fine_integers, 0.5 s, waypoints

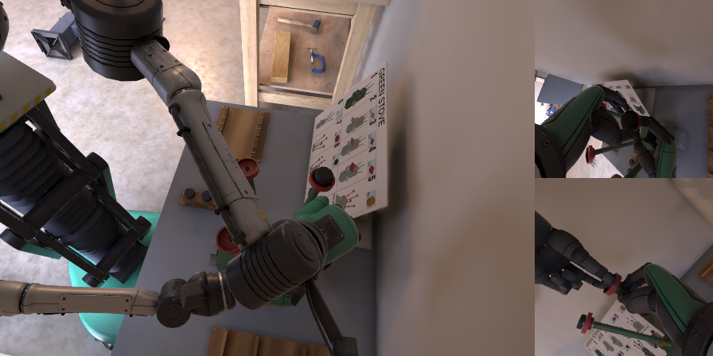R 602 157 346, 11 99 6, 98 -10 -19, 0, tips 16 47 122, 22 55 125, 5 48 122, -10 43 56, -22 42 51. L 615 145 396, -20 7 -98, -40 -92 2, 32, tips 15 -23 124, 24 -70 125, 6 -70 125, -10 -41 66, -22 -39 58. Base. Camera 633 -29 883, -26 42 -87, 84 55 2
60160,15736,34596,-13181,-9616,-11748,0,1627,4735,12200,2243,5482,12491,537,4816,12249,-1005,4342,5579,-2182,4205,5117,61509,14460,39596,-30321,6392,3240,3211,1542,-2251,12445,2411,-6957,12535,647,-6967,12499,-963,-4057,6551,-2161,-3882,5812,0,0,0

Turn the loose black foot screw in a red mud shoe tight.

60375,13832,34109,-13359,-9507,-11823,0,2099,8156,9981,1914,3351,11480,474,3422,11345,-1017,4372,5553,-2142,4203,5123,61383,13667,39802,-30279,6381,3237,3062,1480,-2335,12446,2409,-6965,12533,650,-6912,12509,-965,-4061,6579,-2098,-3885,5913,-6,-1,2
